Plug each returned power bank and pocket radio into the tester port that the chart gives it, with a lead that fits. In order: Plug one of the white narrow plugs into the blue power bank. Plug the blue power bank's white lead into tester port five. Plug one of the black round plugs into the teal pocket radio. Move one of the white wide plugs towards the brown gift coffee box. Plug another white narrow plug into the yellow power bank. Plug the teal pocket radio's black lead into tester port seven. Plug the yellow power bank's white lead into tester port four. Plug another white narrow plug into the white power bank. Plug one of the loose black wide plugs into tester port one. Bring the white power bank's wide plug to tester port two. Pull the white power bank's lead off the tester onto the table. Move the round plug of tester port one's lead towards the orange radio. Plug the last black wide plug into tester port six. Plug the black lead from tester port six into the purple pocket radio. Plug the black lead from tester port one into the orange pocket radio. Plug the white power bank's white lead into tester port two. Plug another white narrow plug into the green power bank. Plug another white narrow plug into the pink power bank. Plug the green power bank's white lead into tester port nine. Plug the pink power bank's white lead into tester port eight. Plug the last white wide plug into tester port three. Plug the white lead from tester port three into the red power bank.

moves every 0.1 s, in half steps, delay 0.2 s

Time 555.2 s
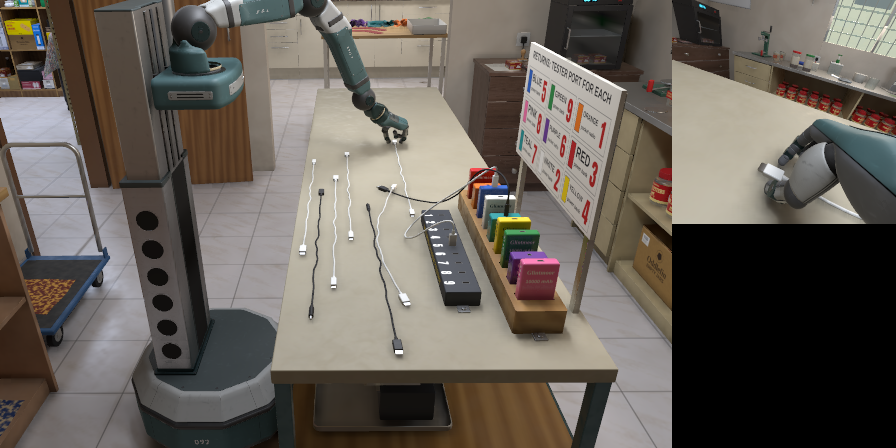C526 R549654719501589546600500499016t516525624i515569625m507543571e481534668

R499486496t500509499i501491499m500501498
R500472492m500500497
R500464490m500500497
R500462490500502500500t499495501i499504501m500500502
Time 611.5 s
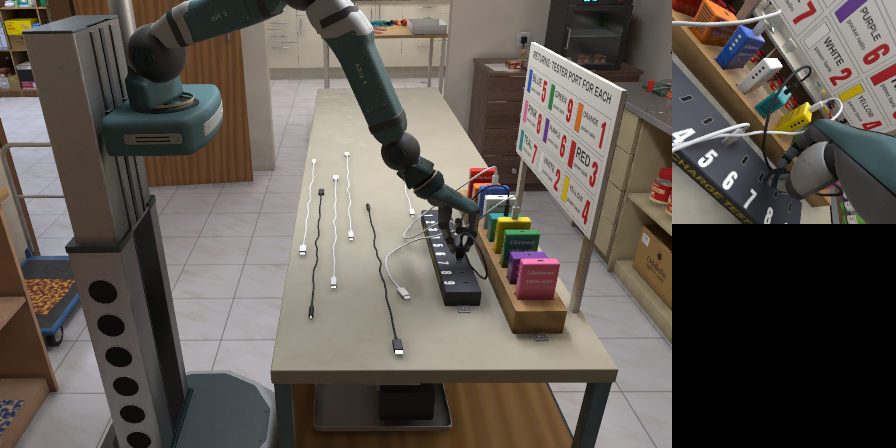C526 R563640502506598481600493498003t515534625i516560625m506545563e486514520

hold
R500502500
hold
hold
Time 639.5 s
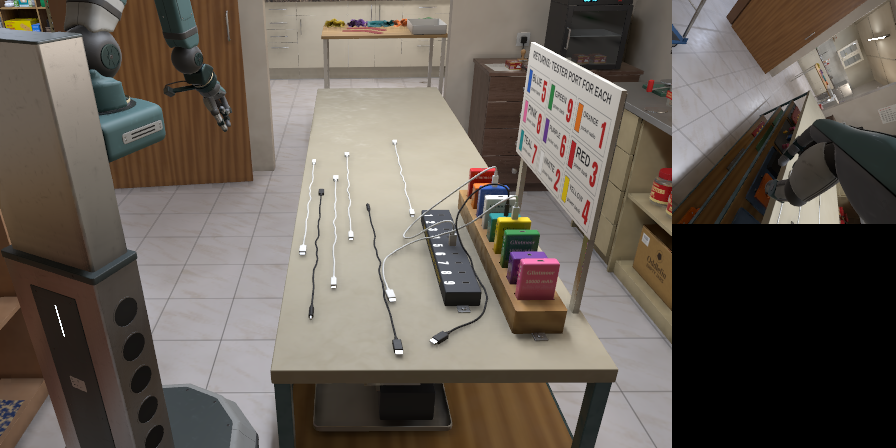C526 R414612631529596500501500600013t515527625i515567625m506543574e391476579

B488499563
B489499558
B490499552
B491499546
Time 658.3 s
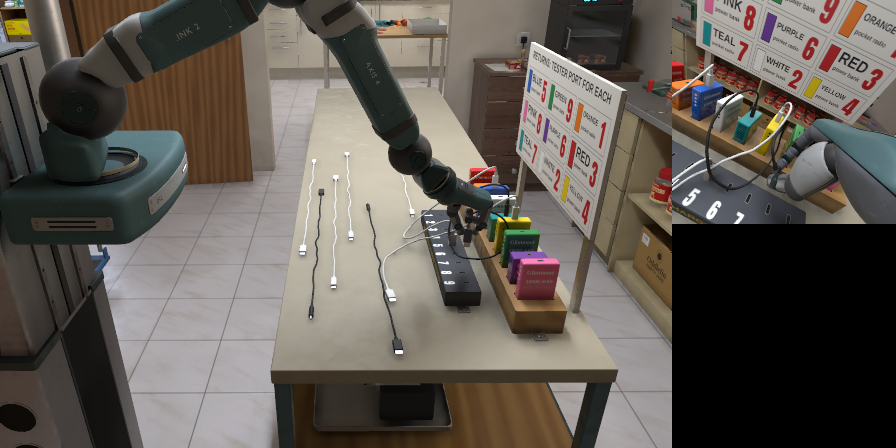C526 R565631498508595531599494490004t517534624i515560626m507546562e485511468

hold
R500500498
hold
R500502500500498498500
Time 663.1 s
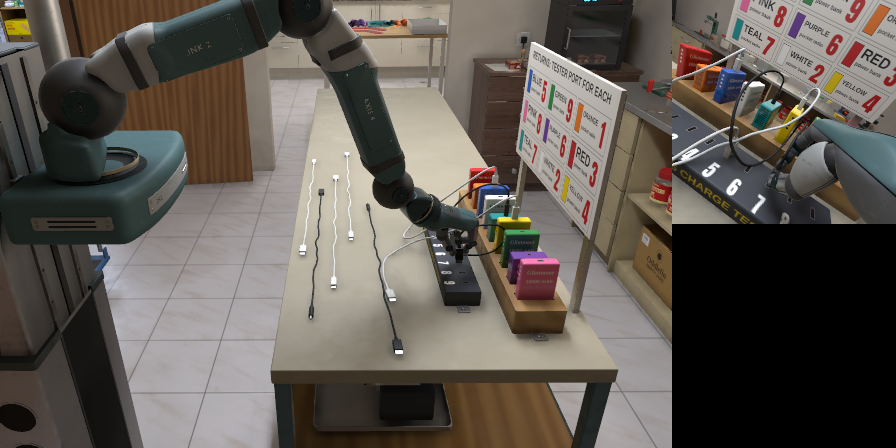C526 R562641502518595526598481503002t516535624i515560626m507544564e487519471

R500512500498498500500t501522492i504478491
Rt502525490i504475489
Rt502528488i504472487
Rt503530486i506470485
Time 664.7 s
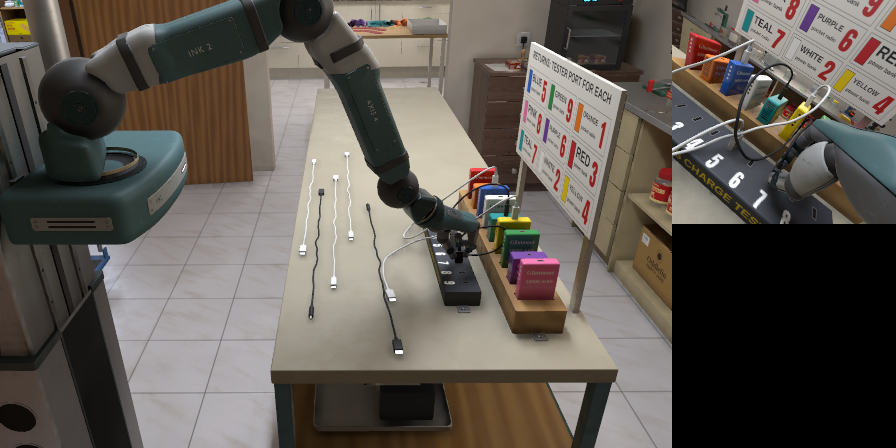C526 R562643502514597522598484508001t517536624i516560625m507545563e488520472

hold
hold
R500512500t502533484
R500508500t501523490i505475488m500500502
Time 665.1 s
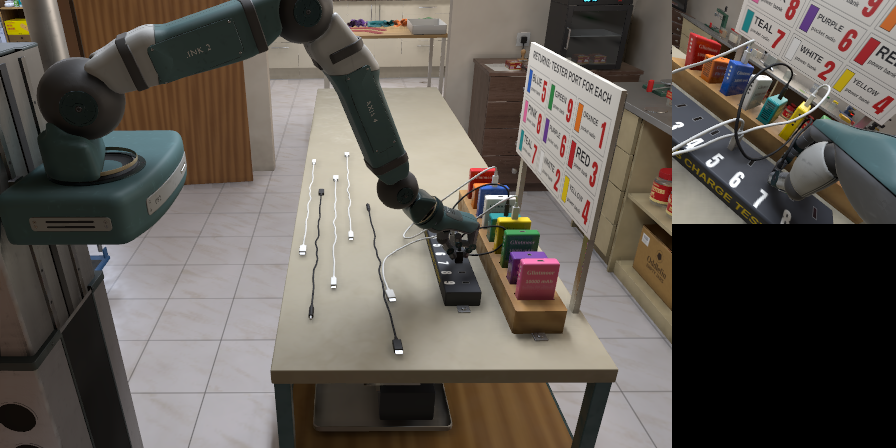C526 R562644502514596522598484508001t518536624i516560626m507545563e488521472

R500508500t499504498i502494497m499500504
Rt498490501i500507500m499498508
Rt498488501i500509500m500499508
R500502500t498487500i499509500
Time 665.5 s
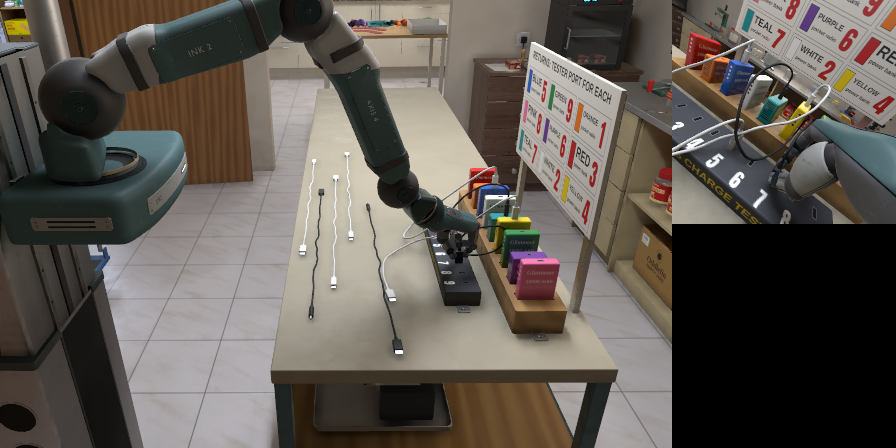C526 R562644502513597522598485508003t517535624i516562625m506544566e488520472

R500486492t499494500i499505500
R499470486t500499500m500500502
R497454486500502500500i500499500
R493442487499502502500t500501500
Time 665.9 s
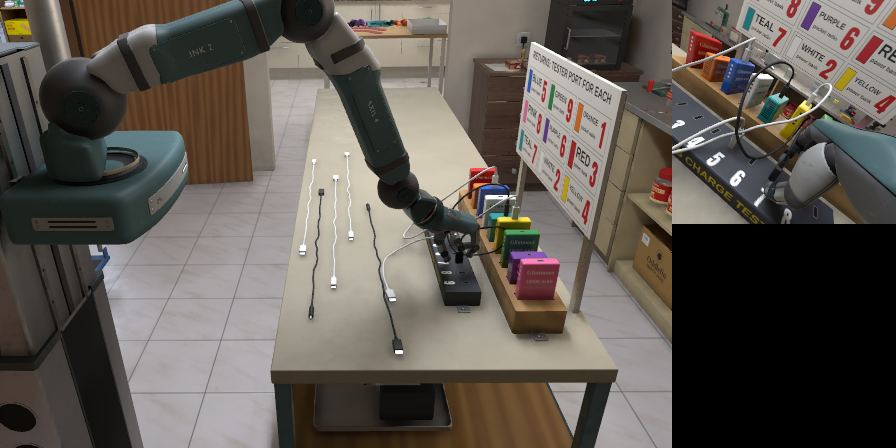C526 R562643501513597521599485507019t515523624i515571625m507544573e487518471

R488420486497500503500
R480402486495498505500
R473394484495498505500
R468396481495498505500
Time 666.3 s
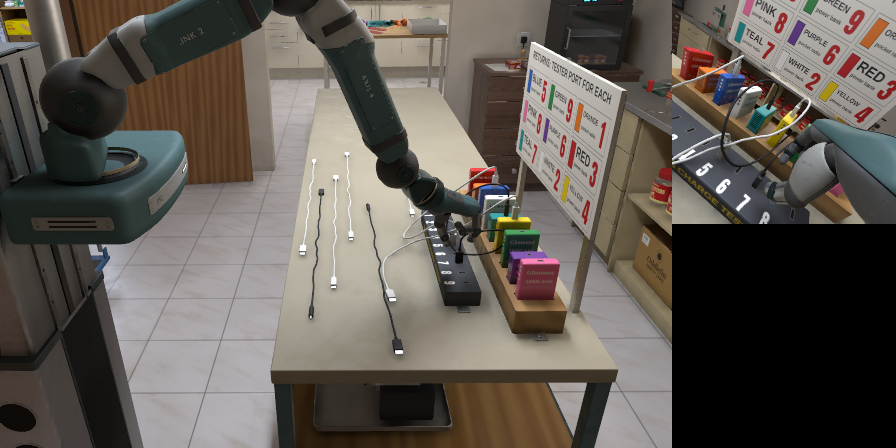C526 R560628498512597520599486507017t515524624i515570625m507543574e481503468

R454410472496500507500
R437428462496500507500
R422464451496502507500
R417502449496502507500
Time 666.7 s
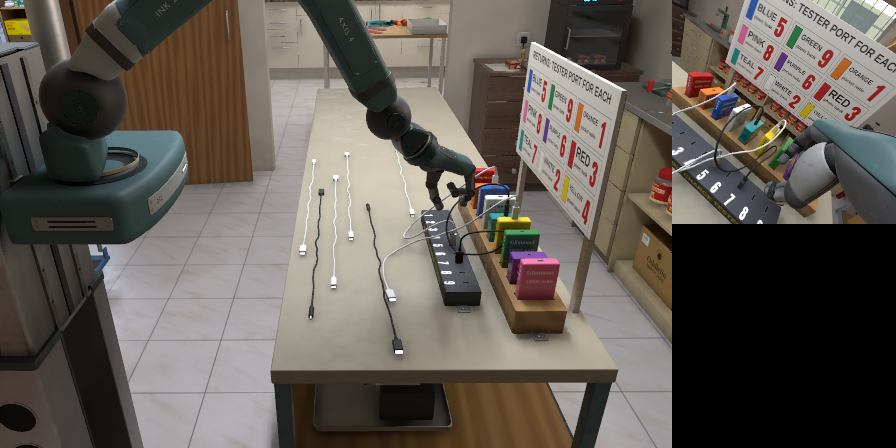C526 R551607493509598517599490508017t515524624i515570625m507543574e467485463

R427544454494502508500
R441578463496500507500
R458598473496500507500
R471604483
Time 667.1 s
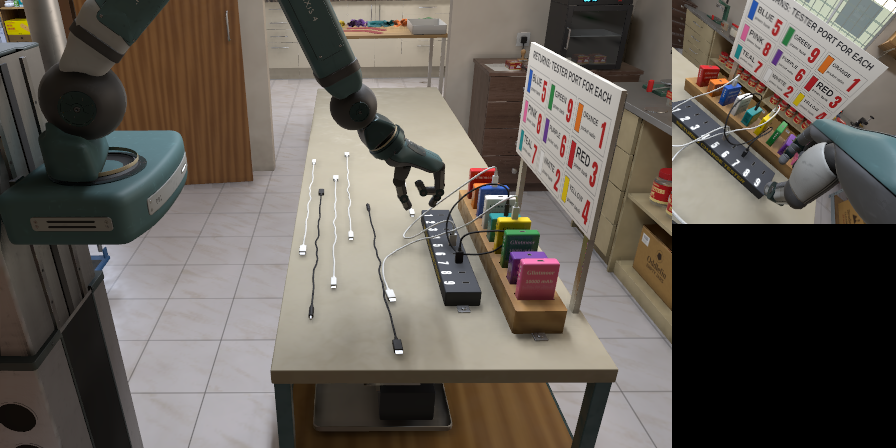C526 R535610482504599514600495507017t515524624i515570625m507543574e466483460

R480604486497500505500
R483598488497498505500
R485578489
R487556491498500500500
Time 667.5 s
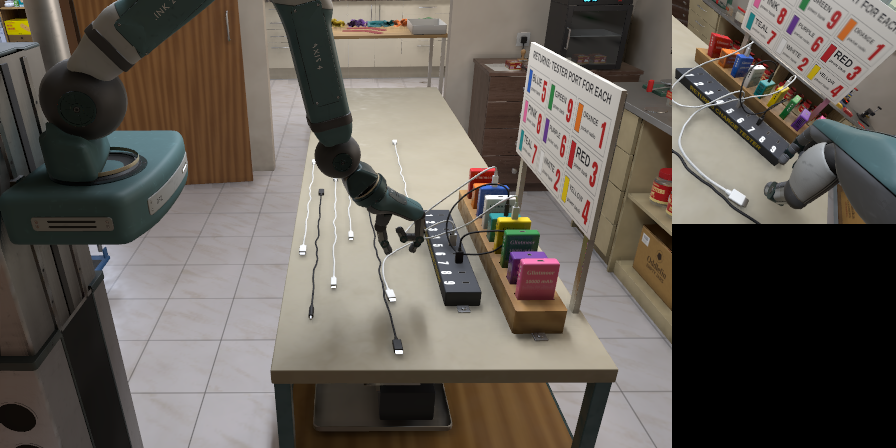C526 R529632479500599511600499507017t515524624i515570625m507543574e478498462

R492532494
hold
hold
hold
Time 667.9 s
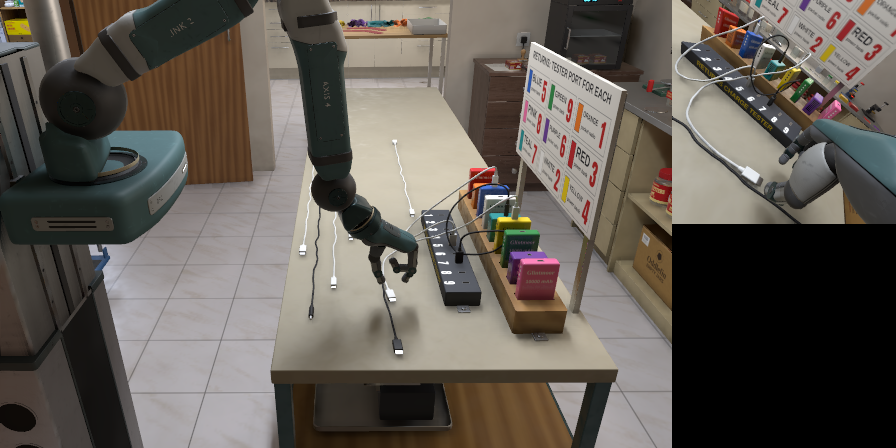C526 R527643477500599510600500508017t515524624i515570625m507543574e483504463

R500518515500496500500t500503500i500498500
R499538527500494502500t501511498i501490498m500500498
R500544531500494500500t500504499i500496499m499500500
R499538527500494500500t500511497i501489497m500500498
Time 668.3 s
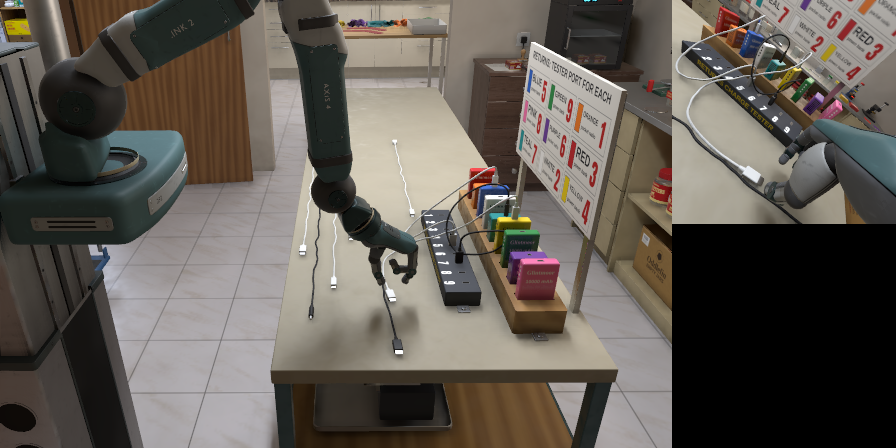C526 R526645479499600510600500510015t515526624i515568625m507543574e484508465

R499528519500496500500t499495501i499504501m500500501
R501518514
R508508508500498500500
R514502505
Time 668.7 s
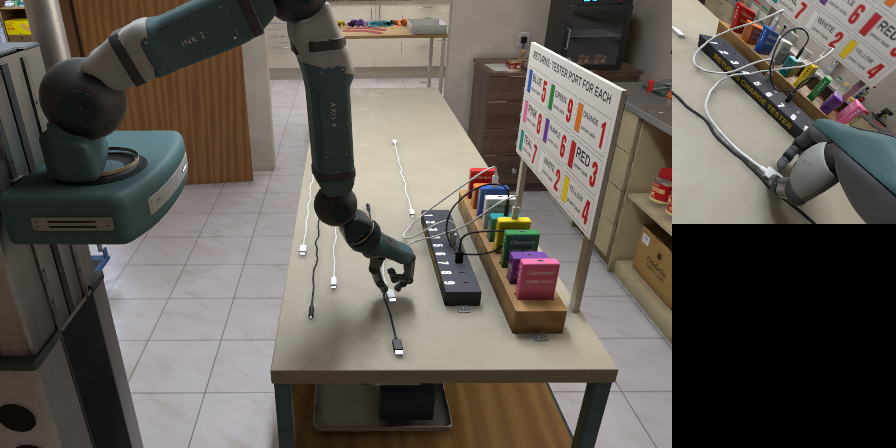C526 R526653484498599510599500513007t515531623i516563624m506543573e486514468

R517500504
R517500502
R511504501
R504508499
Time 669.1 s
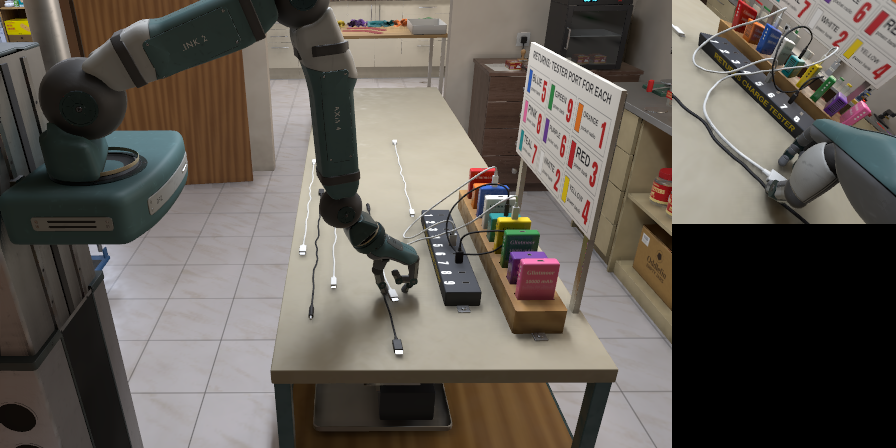C526 R529654485498600510599500514014t515526624i515567625m506543574e487515468

hold
R500502500
hold
hold
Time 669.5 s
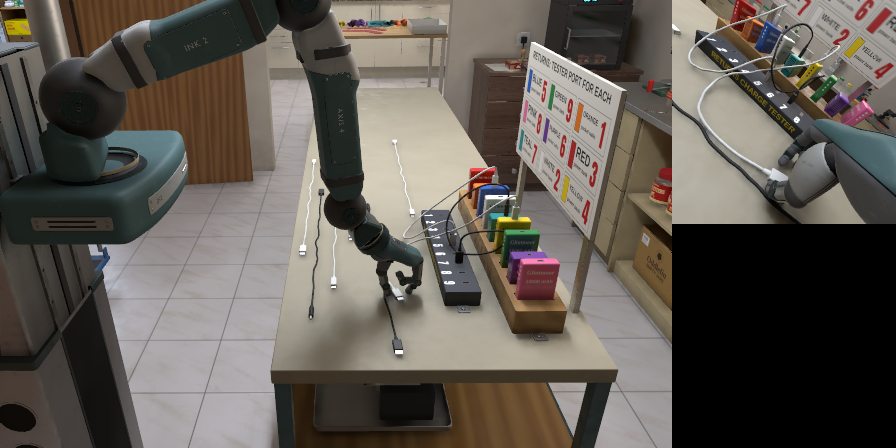C526 R530654485498600510599500514014t515526624i515567625m506543574e487516468

Rt500505500i500497500
hold
Ri500496500
Rt500505500i500496500
Ri500496500
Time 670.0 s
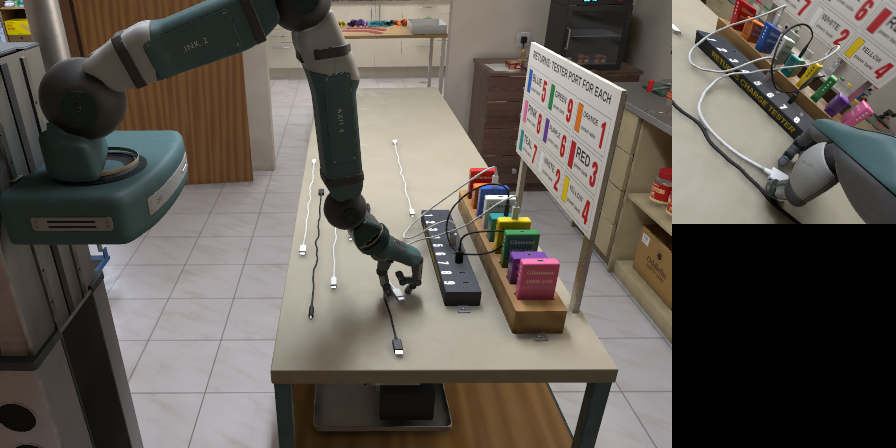C526 R530654485498600510599500514010t515529624i515565625m506543574e487516468

Rt500505500i500496500
Rt500505500i500496500
Rt500502500i500499500
Rt501506498i501496498m500500498
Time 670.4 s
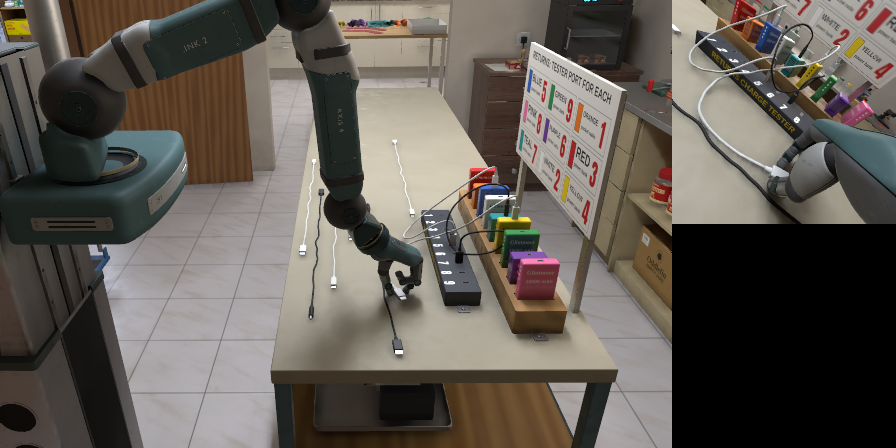C526 R530654485498600510599500514005t515532625i515561626m506543574e487516468

Rm500500497
Rt501507498i501494499m500500497
Rm500500497
Rm500500497
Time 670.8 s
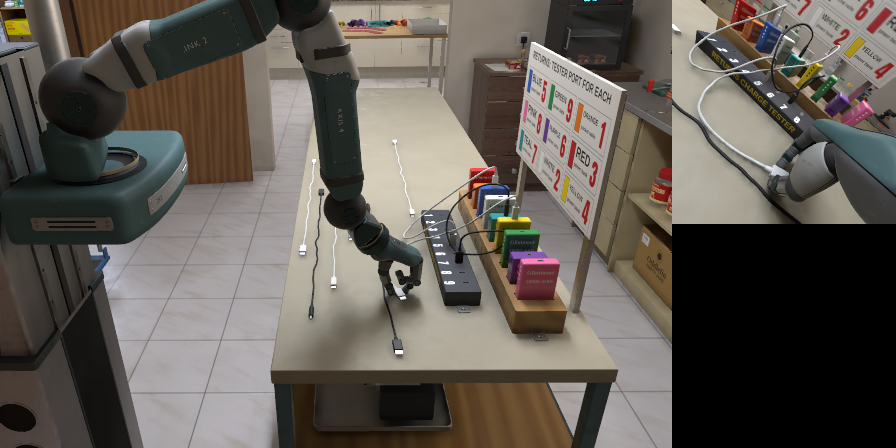C526 R530654485498600510599500514004t515533624i516561625m506543571e487516468

Rm500500497
R498502500495492497500
R497502503484476496500m500501498
R497504505476464494500
